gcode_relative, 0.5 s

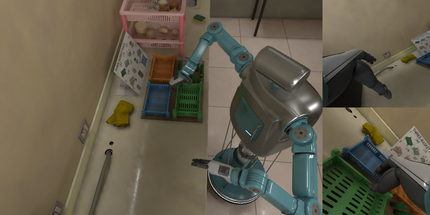R 356 -430 123, -13 7 -99, 87 -46 -14, 25, tips 15 27 124, 21 67 125, 4 67 126. L 482 202 394, 18 -51 -84, -79 44 -44, 96, tips 15 12 123, 21 -106 124, 4 -106 125. Base. Camera 749 546 1418, -16 -56 -81, -93 35 -6

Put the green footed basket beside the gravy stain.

T1 G91 G1 X0.6 Y-0.5 Z-47.6 A0.0 B0.0 C0.0 S14.6
T1 M100 (thumb) 0.0 5.3 -0.1
T1 M100 (index) 0.0 -4.9 0.2
T1 M100 (middle) 0.0 -5.5 0.5
